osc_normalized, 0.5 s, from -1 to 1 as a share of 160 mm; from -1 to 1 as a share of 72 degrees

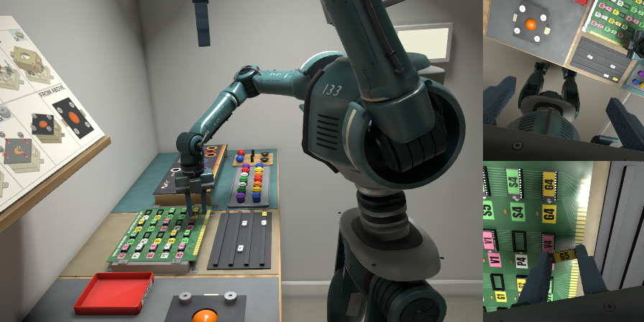R 426 -291 933, 0 1 -100, -99 -14 -1, 31. L 353 0 1438, 0 0 -100, 0 -100 0, 110. Base. Camera 339 830 1482, -5 -94 -34, -100 7 -7

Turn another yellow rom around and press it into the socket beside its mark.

[0.542, -0.406, -0.006, -0.007, -0.007, 0.693, 0.74, 0.000, 0.000, 0.000, 0.000, 0.000, 0.000, -1.00, 0.000, 0.000, 0.000]
